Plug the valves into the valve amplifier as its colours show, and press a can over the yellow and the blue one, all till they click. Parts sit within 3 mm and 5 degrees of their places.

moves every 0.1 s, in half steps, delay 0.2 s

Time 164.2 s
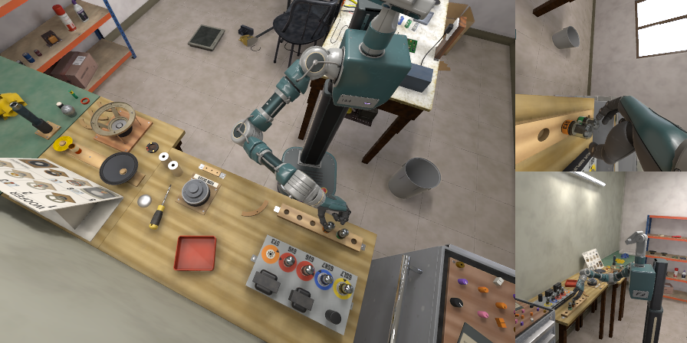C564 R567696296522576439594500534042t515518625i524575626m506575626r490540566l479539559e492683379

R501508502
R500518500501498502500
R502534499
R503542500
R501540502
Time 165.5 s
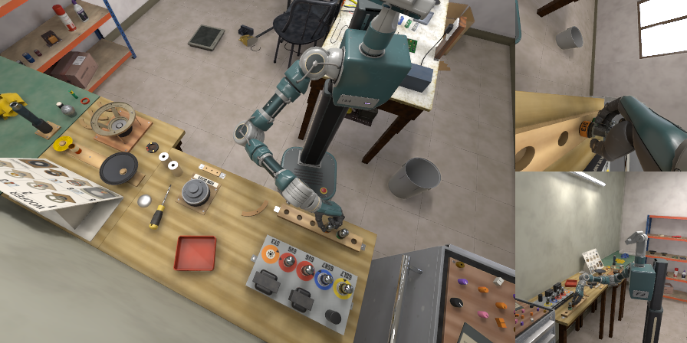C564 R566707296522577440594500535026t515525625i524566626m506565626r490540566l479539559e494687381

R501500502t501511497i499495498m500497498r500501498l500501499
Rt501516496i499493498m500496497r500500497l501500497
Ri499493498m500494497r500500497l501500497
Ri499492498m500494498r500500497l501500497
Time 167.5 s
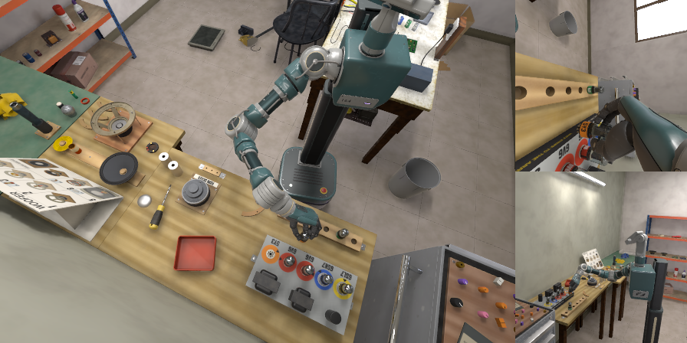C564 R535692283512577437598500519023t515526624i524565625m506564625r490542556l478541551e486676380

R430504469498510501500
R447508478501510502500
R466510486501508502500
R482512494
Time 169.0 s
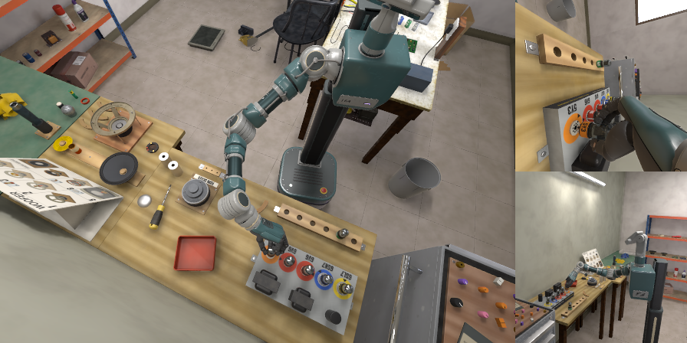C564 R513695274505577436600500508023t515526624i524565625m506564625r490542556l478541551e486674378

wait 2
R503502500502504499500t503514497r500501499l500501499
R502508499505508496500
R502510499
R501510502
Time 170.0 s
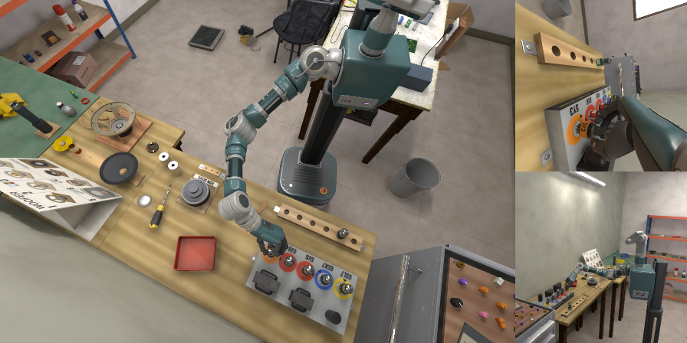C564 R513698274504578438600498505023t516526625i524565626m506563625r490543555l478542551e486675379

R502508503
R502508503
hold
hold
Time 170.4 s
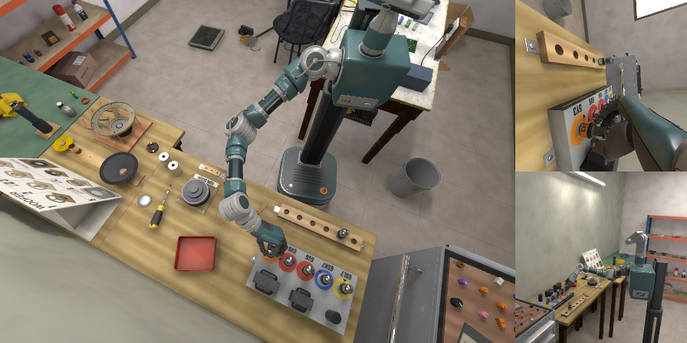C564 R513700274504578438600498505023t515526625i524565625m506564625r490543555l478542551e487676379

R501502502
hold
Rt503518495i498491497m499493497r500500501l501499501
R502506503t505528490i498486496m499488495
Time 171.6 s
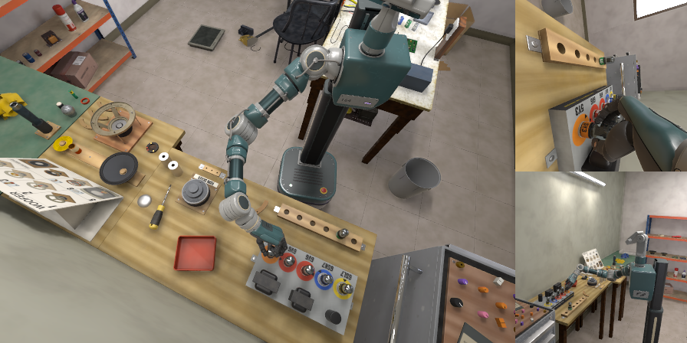C564 R513701273505577437600498504021t513527624i524565625m506563625r490543556l478541551e487677379

hold
hold
hold
R502514503t507528490i497485495m499486494
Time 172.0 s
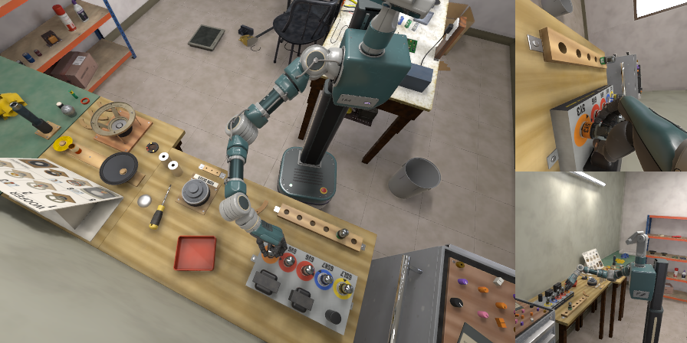C564 R513702273504577437600498504021t511528624i524564625m506563625r490543556l478542551e487677379

R502506503t506524493i498487496m500488495
R502498503t506521494i498489497m500490496
R502492503t505519495i498490497m500491497
R502490503t504518495m500492497
Rt504517496i498491497
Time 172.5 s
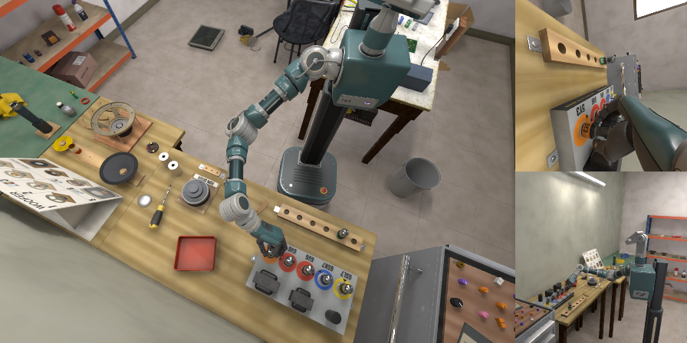C564 R513702273504578438600498504022t512527624i524565626m506563625r490543556l478542551e487676379

Rt503516496m500493497
Rt503515496
Rt502512497i499493498m500495498
R502496503t500504499i500498499m500498499
R502500503t500499500i500501500m500501500
R502498503t500499500i500501500m500501500
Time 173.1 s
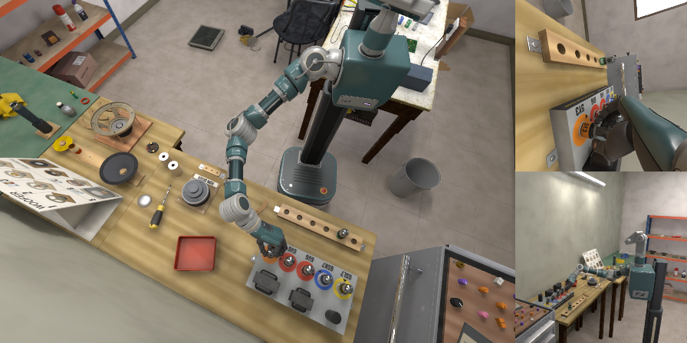C564 R513702273504578438600498505024t513526624i524566626m506564626r490543556l478542551e487676379

R502494503t500499500i500502500m500502500
R502488503500504500500t500498500i500502500m500502500
R502480503500510500500t500496500i500505500m500506500r500499501l500499501
R504466502501516502500t501497500r500499502l501497503
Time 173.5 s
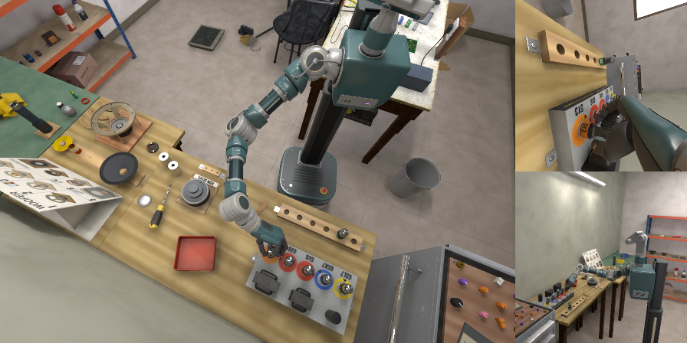C564 R513700274504578438600498504028t512524624i524568626m506566626r490543556l478542551e487676379

R504452505501524502500t502500500i499501500m500503500r500498506l500499504
R497442510498532501500t502496500i499505500m500506500r500499504l501498504e476478521
R486442518498536501500t502490500i500510500m500510499r500499507l501499505e469474532
R470454533500538500500i500510500m500510499r500499505
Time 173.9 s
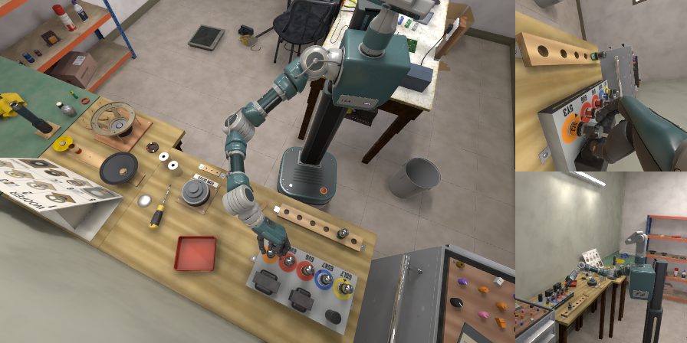C564 R512691274493578438599499487036t514521624i524572626m506573626r490541561l478540555e483673382

R456470547500540500500r500499503l500500503
R440486560501540502500t500498500m500502500r500500502
R432494566501540502500l500500501
R426500568501540502500
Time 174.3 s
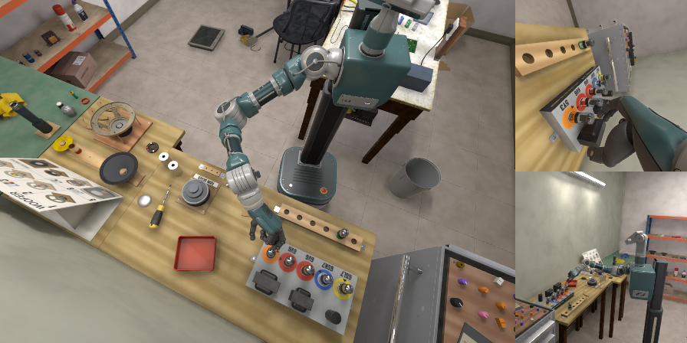C564 R502684283475578443591500460055t515512624i524582626m506582625r491540565l479539559e475668395

R426500568500540500500
R426500568500540500500
R426500568501540502500
R426500568501542502500
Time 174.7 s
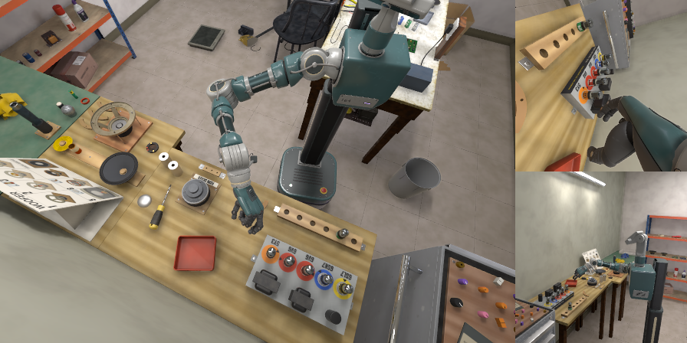C564 R486684298459578452576500435055t515511624i524582626m506582625r491541566l479539559e469659413

R426498568501542502500
R426498568501540502500
R426498568501540502500
R425500567498540501500
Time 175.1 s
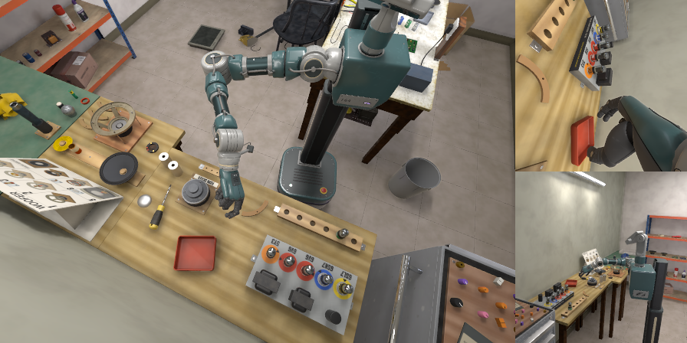C564 R469684313446578467554501416055t515511624i524582626m506582625r491541566l479539559e465640428

R425500567498542501500
R424498568500542500500
R422498569501542502500
R422500569501542502500
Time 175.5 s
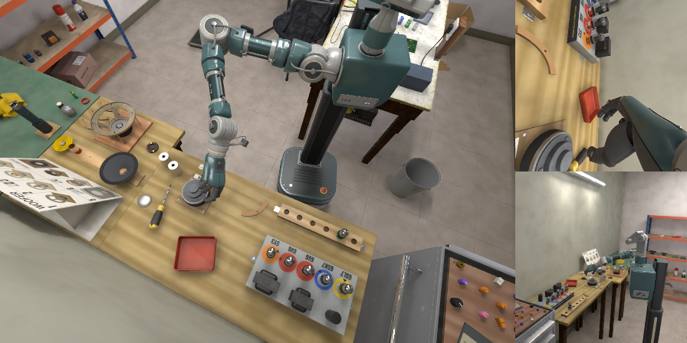C564 R452684327438577483527500404055t515511624i524582626m506582625r491541566l479539559e468618435

R424500568501540502500
R424498568501540502500
R424498568500540500500
R422498566500542500500
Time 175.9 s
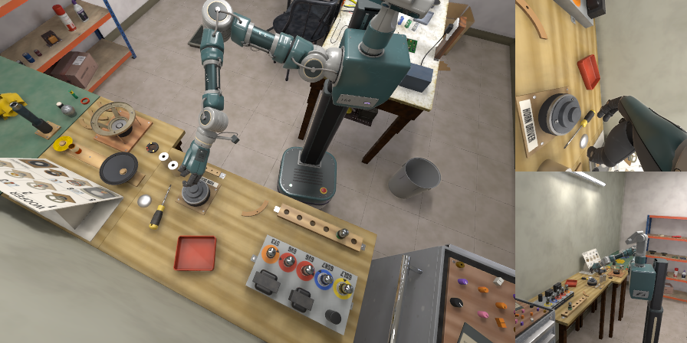C564 R435684342436577502498501400055t515511624i524582626m506582625r491541566l479539559e471611440

R422498566500542503500
R424500565500540503500
R427502563501540502500
R438508554501538502500
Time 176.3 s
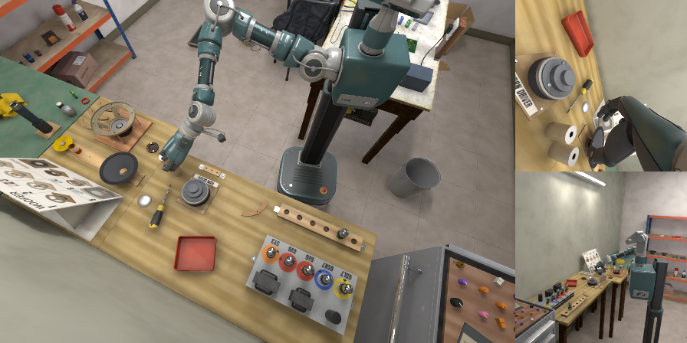C564 R419685356439576520469500405055t515511624i524582626m506582625r491541566l479539559e472609442

R451518541501536502500
R468532528501534502500
R483540514501532502500
R494542505501528502500
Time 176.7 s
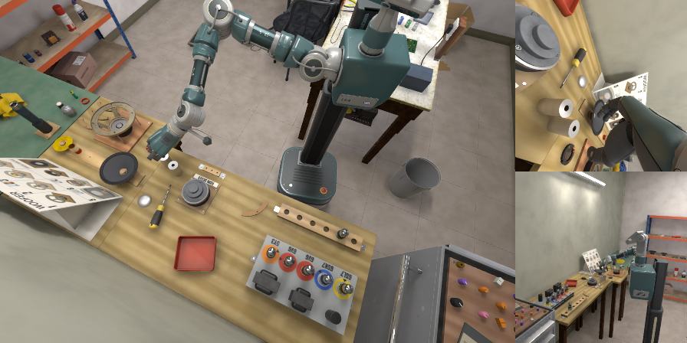C564 R408688366446576536445501417055t515511624i524582626m506582625r491541566l479539559e470613440

R498536501500522503500
R502526499500516503500
R503516500501510502500
hold
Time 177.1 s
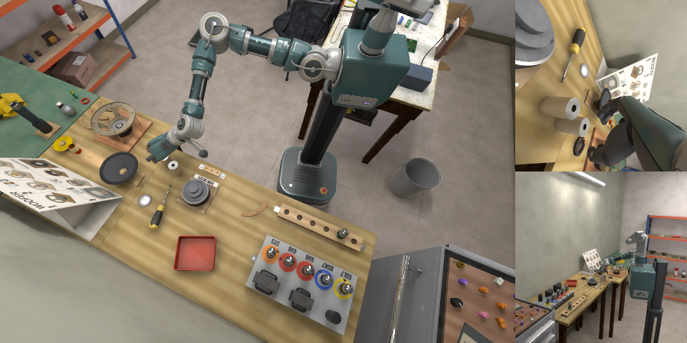C564 R407696367452576545431500427055t515511624i524582626m506582625r491541566l479539559e467623436

hold
hold
R502504499
R499510496497500500500
R498524497
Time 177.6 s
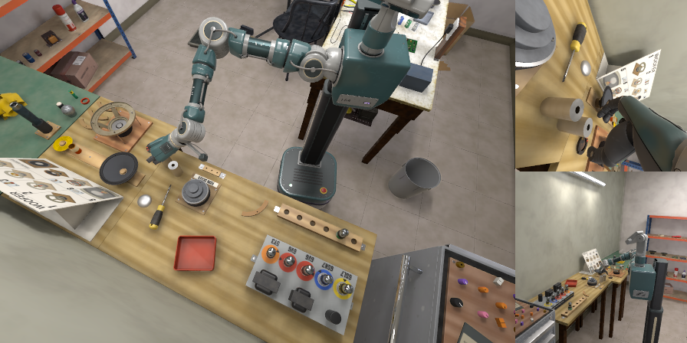C564 R407697367453575546430500429055t515511624i524582626m506582625r491541566l479539559e467625435

R499538498
R503548500
R503548500
R501536502
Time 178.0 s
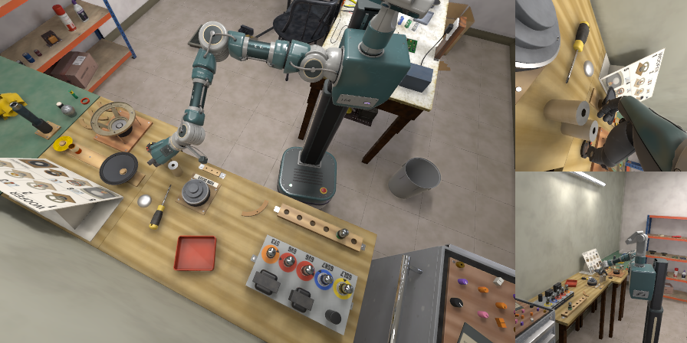C564 R406704366453576545430500429055t515511624i524582626m506582625r491541566l479539559e466629433

R503526500t500503500i500497500m500497500
R502514503t500505500i500495500m500495500
R502510503t500505500m500495500
Rt500504500i500495500m500495500
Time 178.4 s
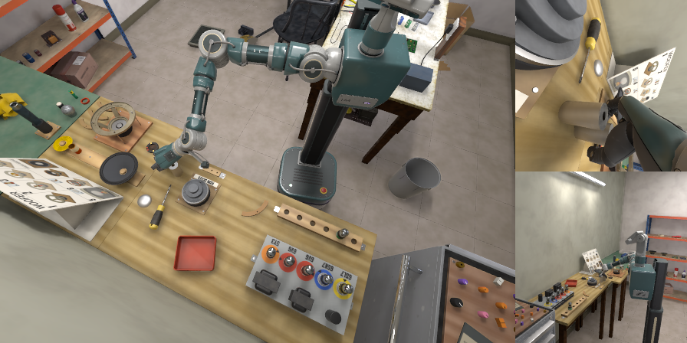C564 R406711366453576545430500429052t515513624i524580626m506580625r491541566l479539559e466633432

R503500500t500504500i500494500m500495500
Rt500504500i500494500m500495500
Rt500504500i500494500m500495500
Rt500504500i500494500m500495500
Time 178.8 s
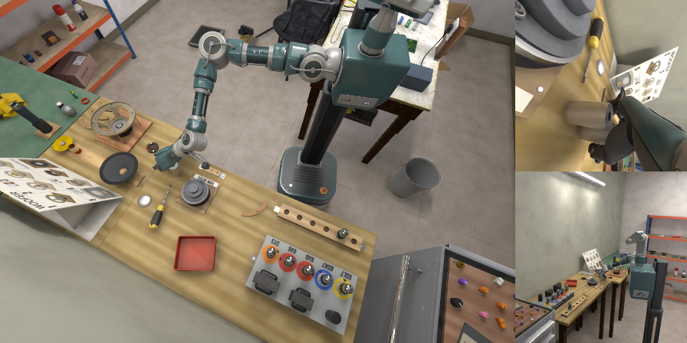C564 R406712366453576545430500429040t515518624i524573626m506574625r491541566l479539559e466634432

Rt500499500i500498500m500495500
Rm500498500
Rt500507499i500496499r500500499
Rt501514498i499493498m500498499r500500497l500501498
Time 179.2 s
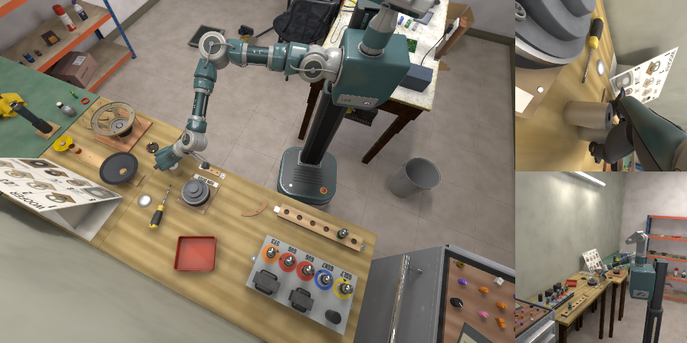C564 R406712366453576545430500429036t515518625i524569626m506569625r491541566l479539559e466634432

Rt501514497i499493498m500497498l501500497
Rt501513497i499492498m500495498r499500497l501500497
R503490500r499500497l501500498
R503478500t501513498i499491498r500500497l500500498
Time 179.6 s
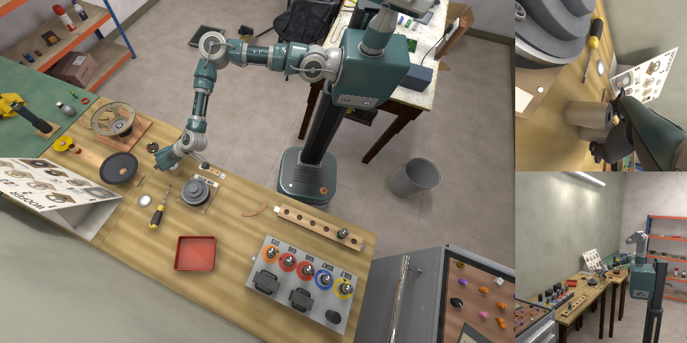C564 R406712366453576545430500428033t515521624i524569626m506569625r491541564l479539557e466634432

R502460503500496500500r500500497l500500498
R502446503500494500500m499494499l500500498
R504426502500494500500t502514497r500501497l500501498
R504416499500492500500l500501498
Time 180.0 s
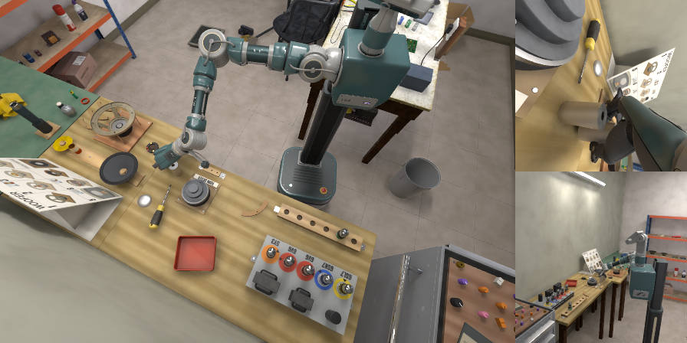C564 R406707366452576545431500427033t515521624i524568626m507569625r490540560l479539554e466628434

R510412497500492500500
R518420491500492500500m500495498r500501498l500501499
R534434478500492500500
R551452465500490500500
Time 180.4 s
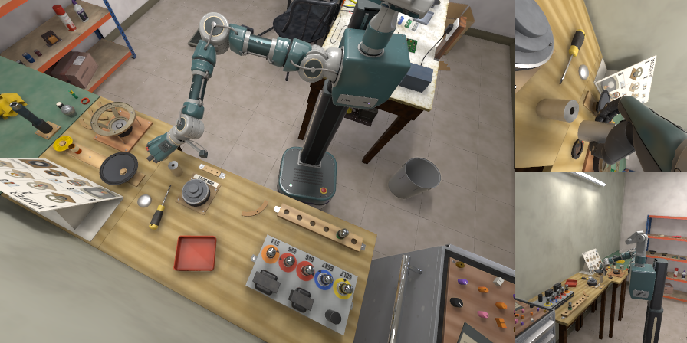C564 R407690365450576542435500424033t515521624i524568626m506568625r490541558l478540552e469618438

R570468450500490500500r499501499l500501499
R584482442500490500500
R593492434500492500500
R595494430500492500500
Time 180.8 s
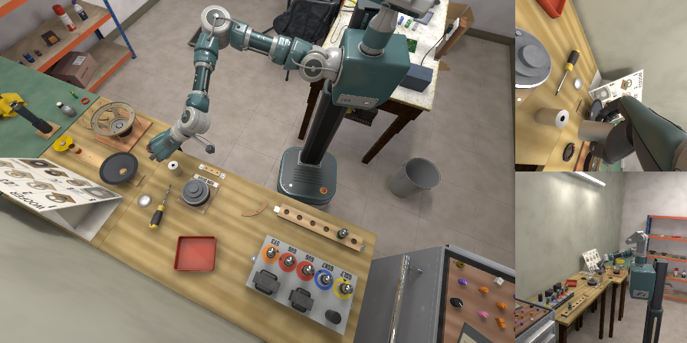C564 R418681356447576538441500419033t515521624i524568626m506568625r490542556l478542551e468621437

R595496430500490500500
R596494432500490500500
R596494432500490500500e507616421
R595494430501490502500e515600412
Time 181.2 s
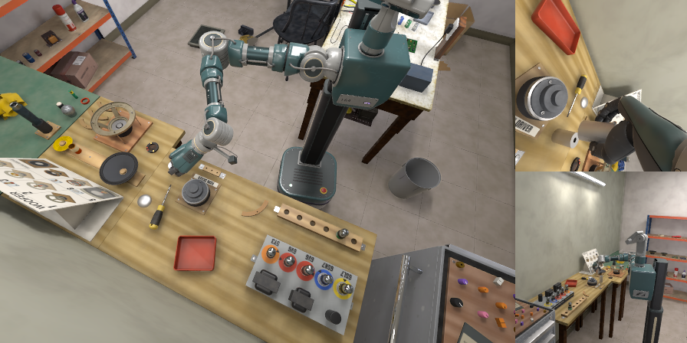C564 R438680342445576535446500416033t515521624i524568626m506568625r489543556l478542551e465643426

R595494430501490502500e523580406
R596494432500492500500
R596494432500492500500
R596494432500490500500
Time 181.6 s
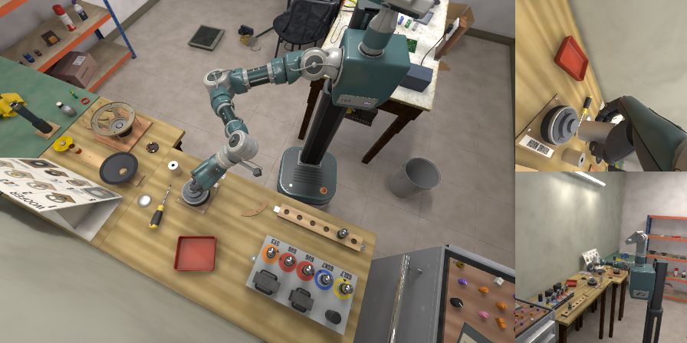C564 R457679327443576531452500412033t515521624i524568626m506568625r489543556l478542551e470661406

R595494433500490500500
R595494433500490500500
R595494433500490500500
R595494433500492500500
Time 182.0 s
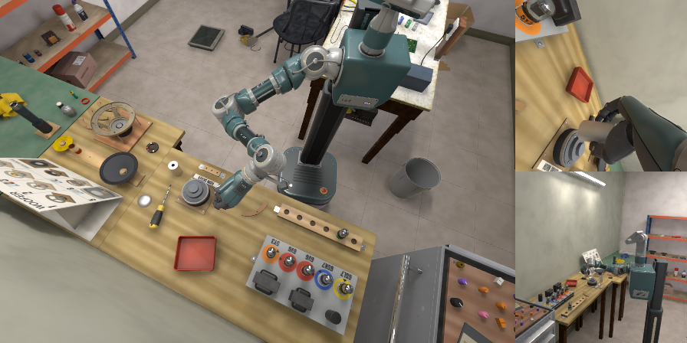C564 R477678312441576527458500409033t515521624i524568626m506568625r489543556l478542551e479669386

R595494433500492500500e557502417
R596494432498490501500e558494421
R596494432498490501500
R595494433500490500500
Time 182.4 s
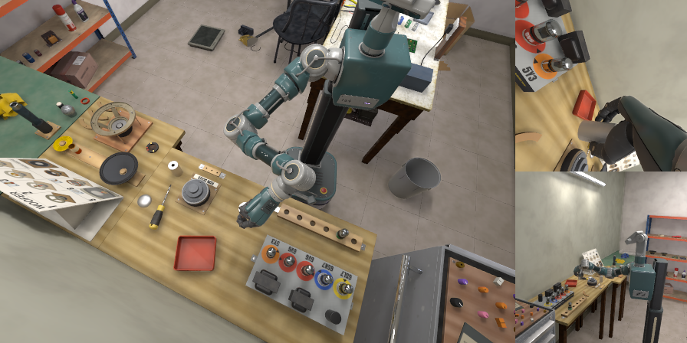C564 R497677297439576524464500407033t515521624i524568626m506568625r489543556l478542551e492670368

R595494433500490500500
R594494431499490498500
R596494432499490498500
R595494433497490500500
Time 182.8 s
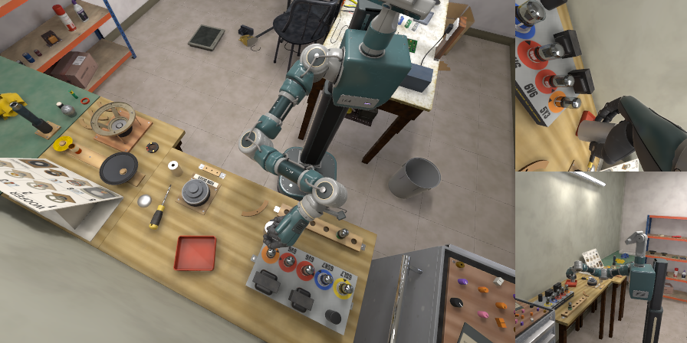C564 R516676282437575520471500404033t515521624i524568626m506568625r489543556l478542551e507668354

R595494433498490501500
R595494433498490501500
R593494434500490500500
R589496438499490498500
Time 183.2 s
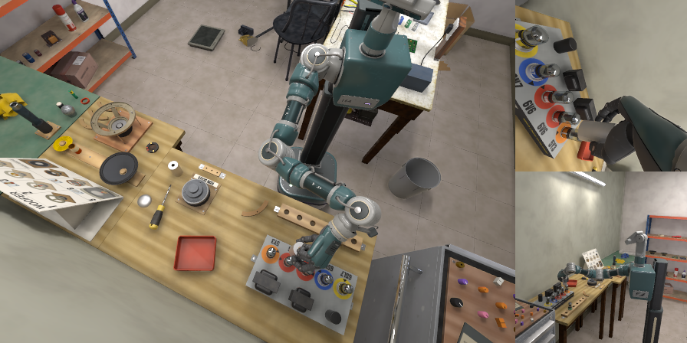C564 R536675267436576515477500403033t515521624i524568626m506568625r489543556l478542551e525663343

R576502448497492500500e575468476
R561510457497492500500e556468484
R540518473499492498500e530474489
R523524484499492498500e509484495
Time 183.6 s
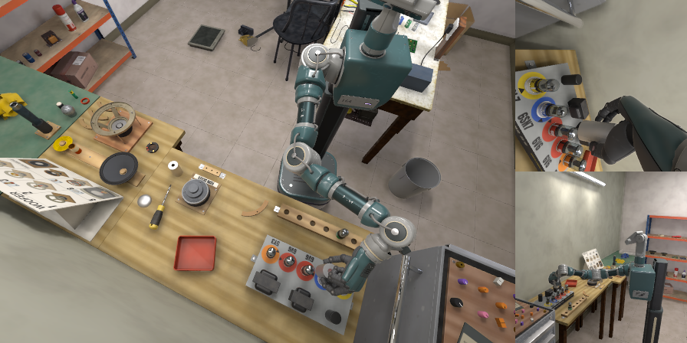C564 R553675255435575511483500401033t515521624i524568626m506568625r489543556l478542551e541656337

R511526494499494498500e497496500
R503522500500494500500e493502501
R501516504
R501510504
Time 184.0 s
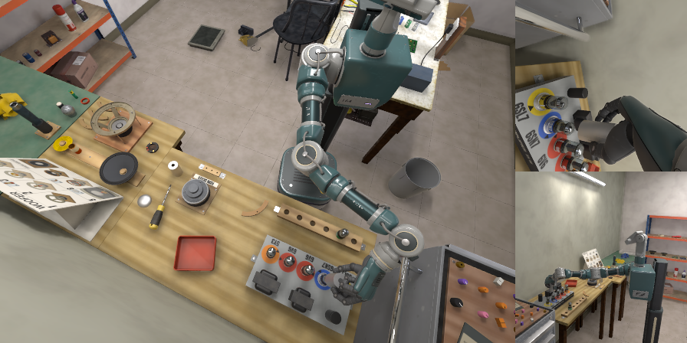C564 R558680251435576508488500401033t515521624i524568626m506568625r489543556l478542551e542655337

hold
R501500502
hold
hold
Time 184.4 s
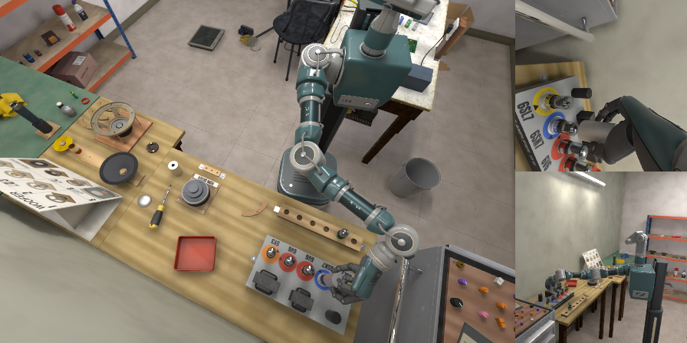C564 R557682251435576507489500401033t515521624i524568626m506568625r489543556l478542551e541655337

R502502503499500498500
R502508506498500497500
R501514507496500495500
R501520507498500494500
